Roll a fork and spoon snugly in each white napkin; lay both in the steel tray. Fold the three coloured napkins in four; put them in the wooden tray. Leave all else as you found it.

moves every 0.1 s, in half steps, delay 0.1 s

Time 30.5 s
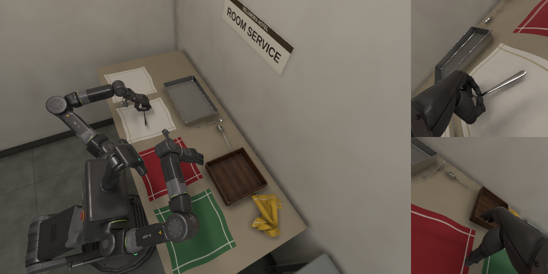C556 R500734372500600500595500531096t515488623i521606624m504606625r487607622l472604602e497697287 L425757473500600500404500472000t517463606i519448607m507455565r490459558l478459552e333712431

L439498571501486502500
L440498570501486502500e501504502
L443498572502486501500e502504506
L445500571502488501500e504510514
L445498573502492499500e508514521
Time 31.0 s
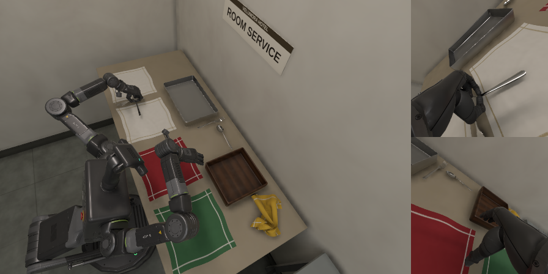C556 R500734372500600500595500531096t515488623i521606624m504606625r487607622l472604602e497697287 L409758492500600500408499460000t517463606i519448607m507455565r490459558l478459552e332715430

L445500573500496500500
L446500575
L448500574
L448500576
L448500576
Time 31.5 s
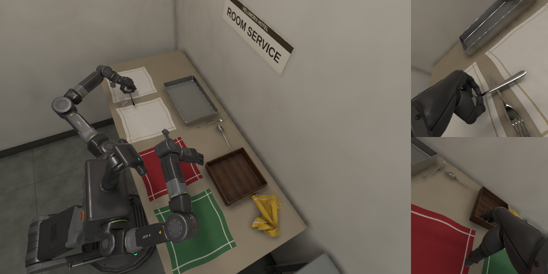C556 R500734372500600500595500531096t515488623i521606624m504606625r487607622l472604602e497697287 L395758512500600499410499457000t517463606i519448607m507455565r490459558l478459552e335720438

L451500578
L453502579
L455504577
L462504564
L470502550e579506547
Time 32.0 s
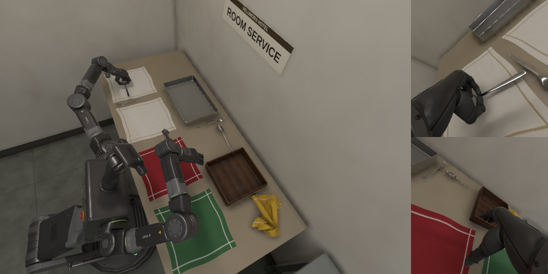C556 R500734372500600500595500531096t515488623i521606624m504606625r487607622l472604602e497697287 L383760534500600500410500457000t517463606i519448607m507455565r490459558l478459552e348726452

L478504535
L485504523
L491504513
L492504508502498501500e547504518
L493504504e537506515
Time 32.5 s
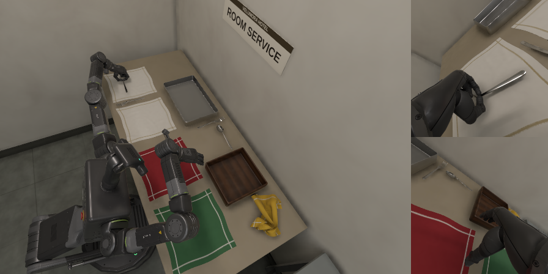C556 R500734372500600500595500531096t515488623i521606624m504606625r487607622l472604602e497697287 L378761543500600500410500457000t517463606i519448607m507455565r490459558l478459552e366727461

L498504499e521506509
hold
L501496496502500499500
L501494496
hold
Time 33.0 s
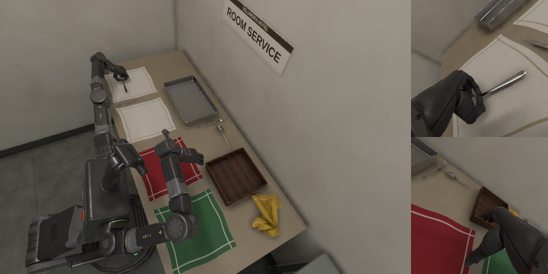C556 R500734372500600500595500531096t515488623i521606624m504606625r487607622l472604602e497697287 L377763544499600501410500456000t517463606i519448607m507455565r490459558l478459552e371728463

hold
hold
L498504492498500499500
L497510490e512506507
L498512492498500499500e510508506
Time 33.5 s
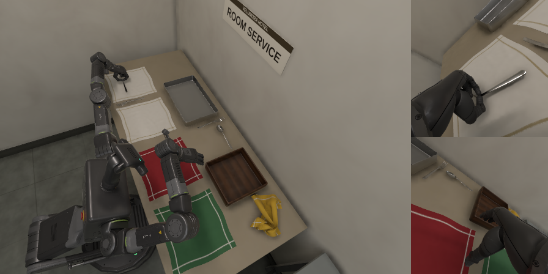C556 R500734372500600500595500531096t515488623i521606624m504606625r487607622l472604602e497697287 L377763544500600500410500456000t517463606i519448607m507455565r490459558l478459552e370728463

L498510494e499508502
L501506496e492506500
Li500502499r500499500e489504499
Lt500499500i500501500
L500498494t500501500i500499500r500501500
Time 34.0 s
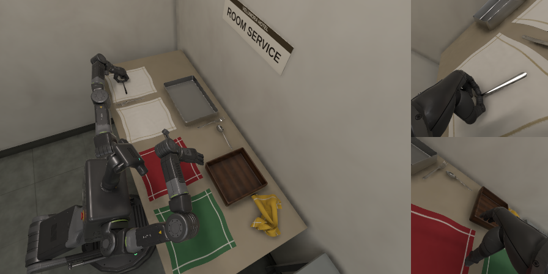C556 R500734372500600500595500531096t515488623i521606624m504606625r487607622l472604602e497697287 L377766544500600499410500456000t517463606i519448607m507455565r490458558l478459552e370729463

Lt500502500i500498500r500501500
Lt500503500i500497500
Lt500503500
Lt500507500i499490500m500501504r500500503l500501503
Lt500507501i498490500m500500506r500501504
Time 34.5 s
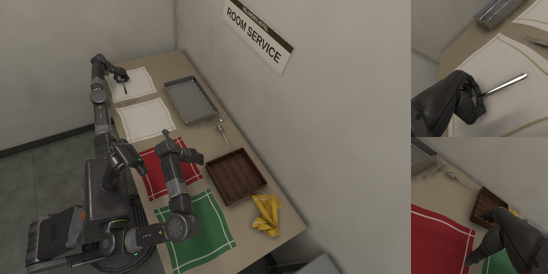C556 R500734372500600500595500531096t515488623i521606624m504606625r487607622l472604602e497697287 L377766544500600499410500456001t517466606i519445607m507455565r490459558l479459552e370729463

Lt500504501m500500506
Lm500500505r500500502l500500502
Li500499500r500500502
Lm500500502r500500502l500500502
Lr500500502
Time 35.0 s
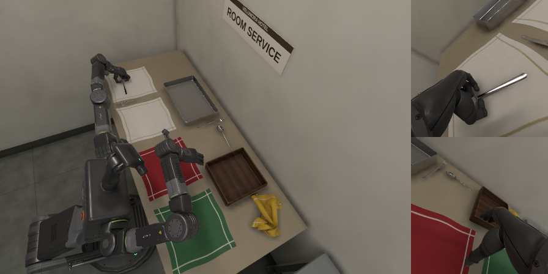C556 R500734372500600500595500531096t515488623i521606624m504606625r487607622l472604602e497697287 L377766544500600499410500456011t517471607i518435608m507456573r490460563l478460556e370729463

Lm500500501r500500502l500500502
Lr500500502
Lr500500502l501500501
hold
L500494494l501501501
L500488494
L502482491500500500500
L503478487e476500494
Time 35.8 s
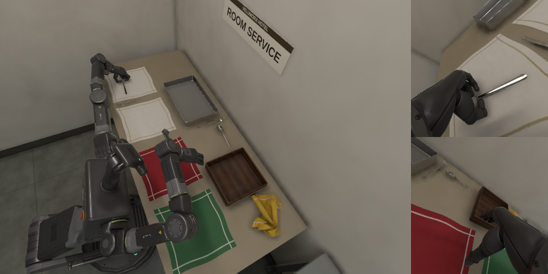C556 R500734372500600500595500531096t515488623i521606624m504606625r487607622l472604602e497697287 L377765544500600499410500456011t517471607i518435608m507456574r490460566l479461559e370729463

L504480484e459506486
L504482484500498500500e456514485
L502488485500494500500e461522488
L503488487502494499500e468526490
L505488486502494499500
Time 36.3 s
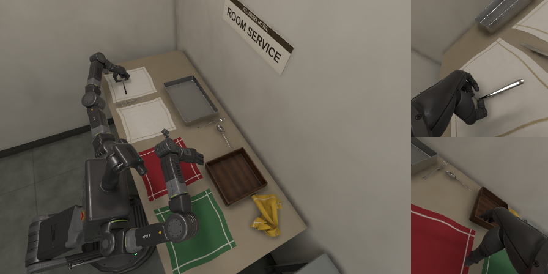C556 R500734372500600500595500531096t515488623i521606624m504606625r487607622l472604602e497697287 L378761541500600499411499454011t517471607i518435608m507456574r490460566l479461559e361730460

L505486486502494499500
L503486482500486500500
L507484473499474498500
L511484466499466498500
L513486463500462500500
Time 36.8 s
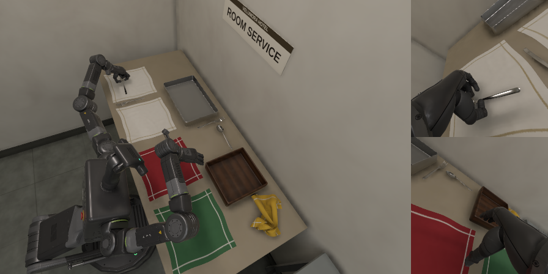C556 R500734372500600500595500531096t515488623i521606624m504606625r487607622l472604602e497697287 L379758537500600499419499441011t517471607i518435608m507456574r490460566l479461559e350733454

L515488465500462500500
L513490465499464498500
L513490463501462498500
L513490463502462499500e470486467
L515490463500462500500
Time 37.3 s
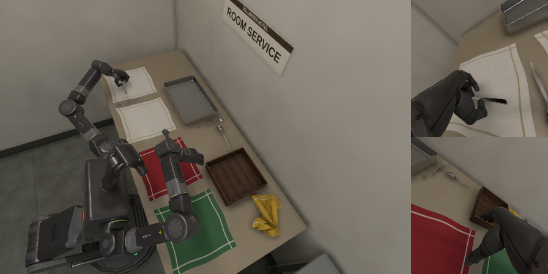C556 R500734372500600500595500531096t515488623i521606624m504606625r487607622l472604602e497697287 L383756528500600500443500418011t517471607i518435608m507456574r490460566l479461559e337730443

L515492465499462498500
L515494465499462498500
L513494463500462500500
L513496463500462500500
L513496465500462500500
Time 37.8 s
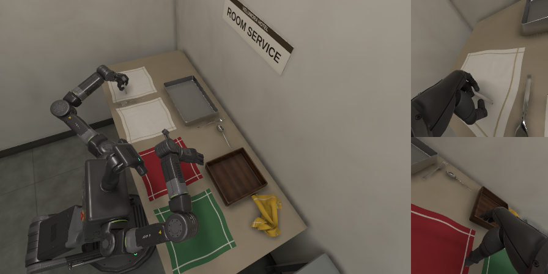C556 R500734372500600500595500531096t515488623i521606624m504606625r487607622l472604602e497697287 L387755519500600500475500403011t517471607i518435608m507456574r490460566l479461559e332723435

L513496465500462500500
L513496465500462500500
L513498463499462498500
L513500463499462498500
L513500465500462500500
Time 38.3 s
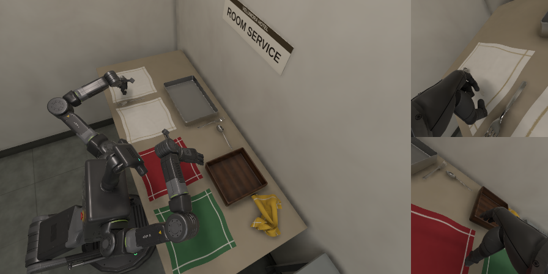C556 R500734372500600500595500531096t515488623i521606624m504606625r487607622l472604602e497697287 L391755510501600500509500400011t517471607i518435608m507456574r490460566l479461559e333716433

L513502465500462500500
L513504465500464500500
L513506465500464500500
L512510470498472501500
L510512475
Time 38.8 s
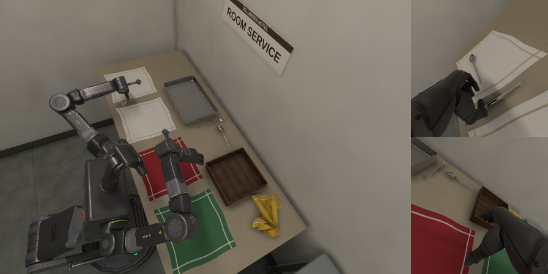C556 R500734372500600500595500531096t515488623i521606624m504606625r487607622l472604602e497697287 L394757501500600501541501409011t517471607i518435608m507456574r490460566l479461559e337710434

L505514482
L501512489
L501506496
hold
L499498498
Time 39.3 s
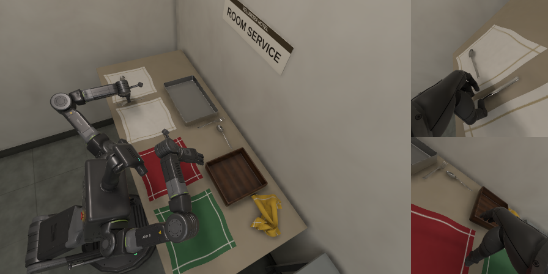C556 R500734372500600500595500531096t515488623i521606624m504606625r487607622l472604602e497697287 L396760498500600500544500410011t517471607i518435608m507456574r490460566l479461559e338710435

hold
hold
L499506498501498498500
L499514498501494498500
L499520496
L499522496
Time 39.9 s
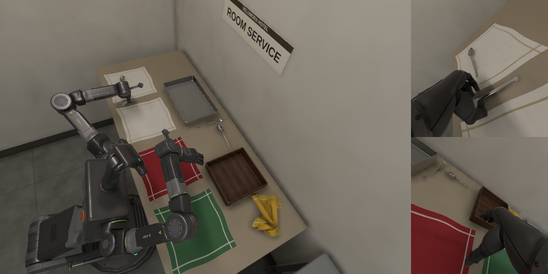C556 R500734372500600500595500531096t515488623i521606624m504606625r487607622l472604602e497697287 L396763498501600500546500411011t517471607i518435608m507456574r490460566l479461559e338710436

L499518498
L499512498
L499506498
L499502498
hold
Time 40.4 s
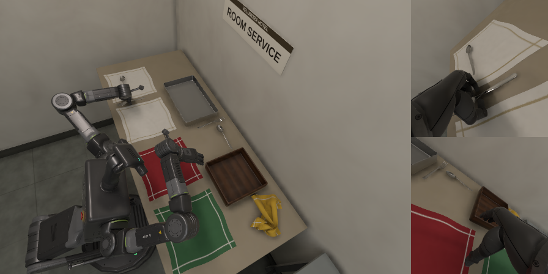C556 R500734372500600500595500531096t515488623i521606624m504606625r487607622l472604602e497697287 L396767498501600500546500411011t517471607i518435608m507456574r490460566l479461559e338711436

hold
Lt500495500i500505500
hold
hold
Lt500498500i500505500
Li500505500
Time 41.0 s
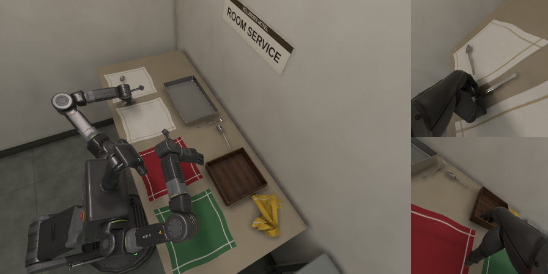C556 R500734372500600500595500531096t515488623i521606624m504606625r487607622l472604602e497697287 L396767498501600500546500411004t517467607i518439608m507456574r490460566l479461559e338711436

Lt500498500i500505500
Lt500497500i500505500
Lt500497500i500505500
Lt500497500
Lt500501499i500501499
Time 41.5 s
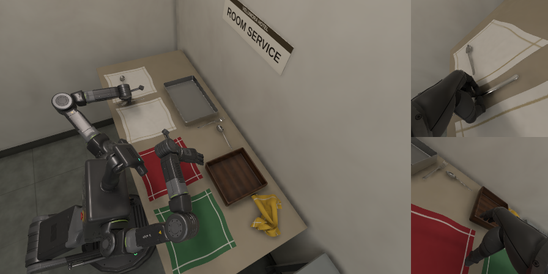C556 R500734372500600500595500531096t515488623i521606624m504606625r487607622l472604602e497697287 L396767498501600500546500411000t517464607i519446608m507456574r490460566l479461559e338711436

Lt501499498i501503498m500500499r500500499
Lt501497497i501504497m500500497r500500497l500500497
hold
Lm500500497r500500497l501500497
Lm500500497r500500497l501499498
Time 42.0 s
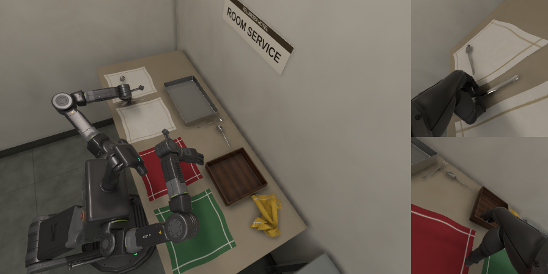C556 R500734372500600500595500531096t515488623i521606624m504606625r487607622l472604602e497697287 L396767498501600500546500411000t518464606i519447608m507456571r490460563l479461557e338711436

Lt500496499m500500497l501499498
Lm500500497r500500497l500500498
Lm500500497r500500497l500500498
hold
L499496498m500499498r500499498l500499499
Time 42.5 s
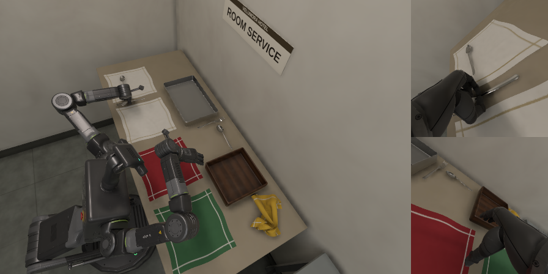C556 R500734372500600500595500531096t515488623i521606624m504606625r487607622l472604602e497697287 L396767498501600500546500411000t518464606i519447608m507456567r490460559l479460553e338711436

L499490498
L499484498
L497480497i501504498m500500499r499498499l500499499
L497478497
L499478498
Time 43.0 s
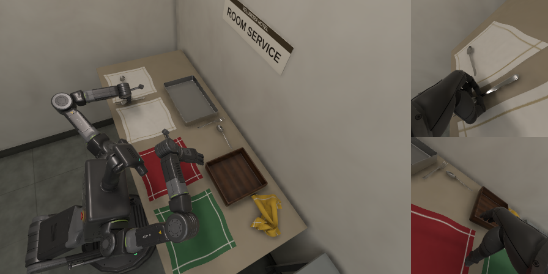C556 R500734372500600500595500531096t515488623i521606624m504606625r487607622l472604602e497697287 L396765498501600500546500411000t518464607i519447608m507455565r490458557l478459552e338711436

L499482498
hold
hold
hold
L497494503
L496492507500502500500
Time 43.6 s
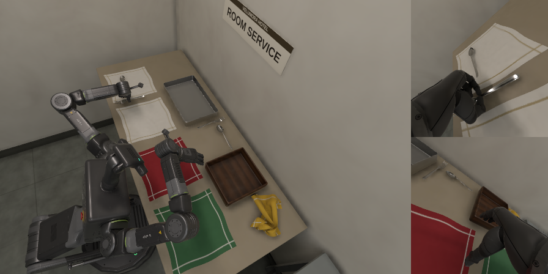C556 R500734372500600500595500531096t515488623i521606624m504606625r487607622l472604602e497697287 L396762498501600500546500411000t517464607i520448607m507455564r490458557l478458552e338710436

L493490512500506500500
L490490517500514500500
L487488522500524500500
L488488524502532499500
L488488526502536499500
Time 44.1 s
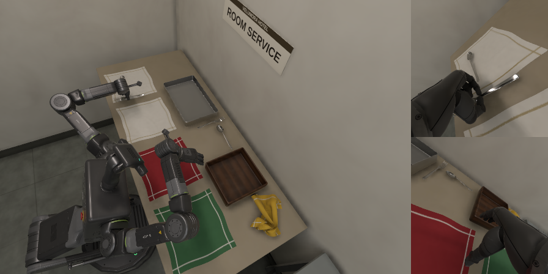C556 R500734372500600500595500531096t515488623i521606624m504606625r487607622l472604602e497697287 L394760503500600500537500407000t517464607i520448607m507455564r490458557l478458552e336711434

L488490526500538500500
L487490527500538500500e484526496
L487492527502538499500
L487492527502538499500
L487492527502538501500
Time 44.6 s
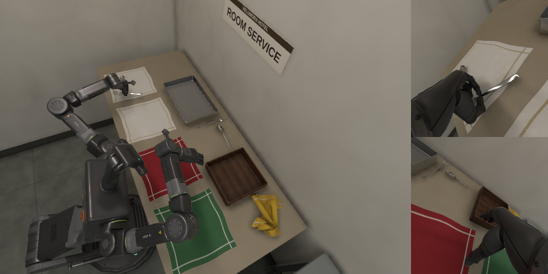C556 R500734372500600500595500531096t515488623i521606624m504606625r487607622l472604602e497697287 L391759510501600500504500400000t517464607i520448607m507455564r490458557l478458552e332716432

L488494526500536500500
L488494526500538500500t501496497i500503499
L488494526500538500500
L488494526502538499500
L487496527502538499500
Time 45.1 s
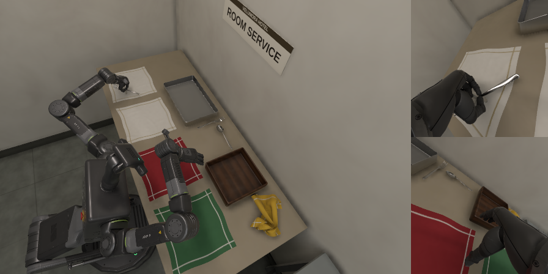C556 R500734372500600500595500531096t515488623i521606624m504606625r487607622l472604602e497697287 L388758518501600500470500405000t518464607i519448608m507455564r490458557l478458552e331722434

L487496527502538501500
L487496527501536502500
L488496526500536500500
L487496528500538500500
L487496528501538502500
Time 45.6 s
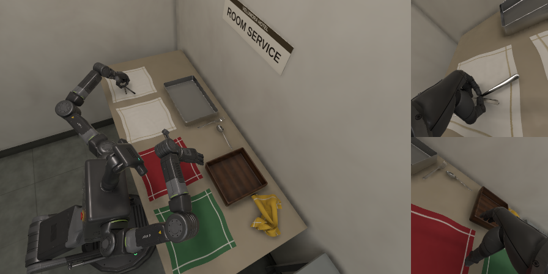C556 R500734372500600500595500531096t515488623i521606624m504606625r487607622l472604602e497697287 L385758525500600500440500420000t518464607i519448608m507455564r490458557l478458552e334729440

L487498527501538502500
L488498526502538499500
L488498526502538499500
L487500527501536502500
L488502526501530502500
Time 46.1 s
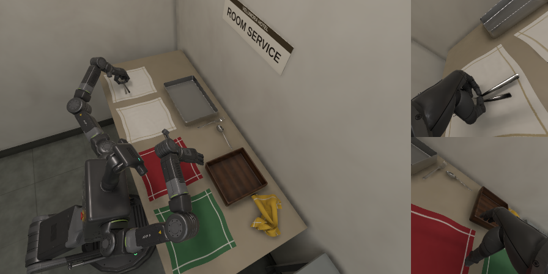C556 R500734372500600500595500531096t515488623i521606624m504606625r487607622l472604602e497697287 L382758533500600500416500445000t518464607i519448608m507455564r490458557l478458552e345733451

L490502524501524502500
L489504520501516502500
L490508515500506500500
L492510510
L495506505
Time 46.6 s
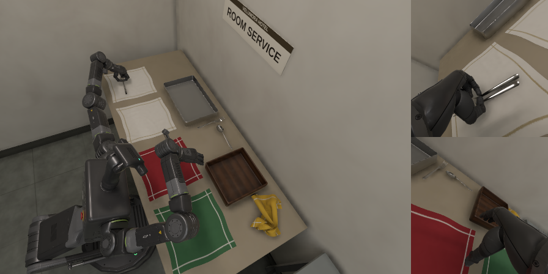C556 R500734372500600500595500531096t515488623i521606624m504606625r487607622l472604602e497697287 L379760540500600500408500462000t518464607i519448608m507455564r490458557l478458552e362731461

L498502501
hold
hold
hold
hold
L496502493
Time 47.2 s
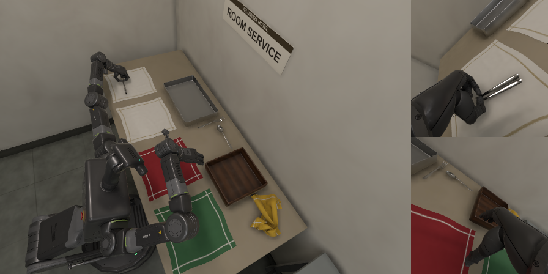C556 R500734372500600500595500531096t515488623i521606624m504606625r487607622l472604602e497697287 L379761541500600500408500461000t518464607i519448608m507455564r490458557l478458552e364731461

L496506493
L498508494
L500506494
L500504494
Lt501496498i500501500
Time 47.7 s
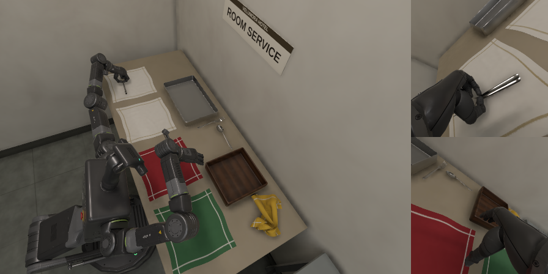C556 R500734372500600500595500531096t515488623i521606624m504606625r487607622l472604602e497697287 L379763541500600500408500462000t518464607i519448608m507455564r490458557l478458552e362733461

L499500496t500499499
Lt500501500i500499500
Lt500502500
Lt500502500i500498500
Lt500503500i499495500m500500501r500500501l500500501
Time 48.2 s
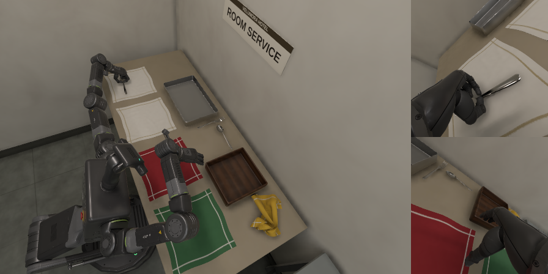C556 R500734372500600500595500531096t515488623i521606624m504606625r487607622l472604602e497697287 L378764541500600500408500461000t517466606i519447608m507455564r490458557l478458552e362734461

Lt500508501i499489500m500501505r500500503
L499496496500502500500t500507500i499489500m500500506r500500504l501503503
Lt500503500m499500506r500500504l500501503
L500498494500500500500i499497500m499500505r500502505l500501502
Ll500500502
